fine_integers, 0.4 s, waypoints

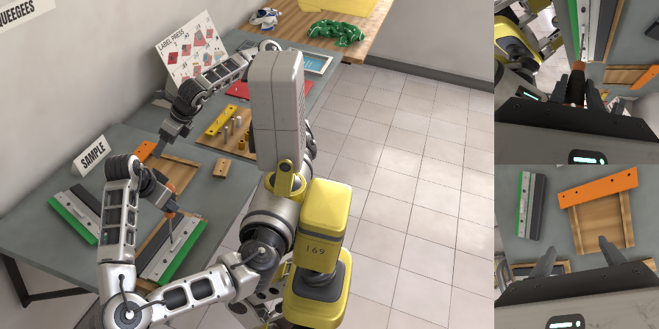R 426 -135 1023, 40 9 -91, -4 -99 -12, 80. L 300 115 1062, -20 -50 -84, 92 -39 1, 33. Base. Camera -77 853 1861, 19 -75 -63, -96 -29 5
42611,-13481,102275,-29696,905,-6151,7964,30046,11481,106227,22892,15154,-6646,3284,0,0,0

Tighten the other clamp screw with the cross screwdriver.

42587,-13439,102257,-29684,942,-6058,7964,30256,14259,105827,20270,17870,-5914,8,-9,-1,2
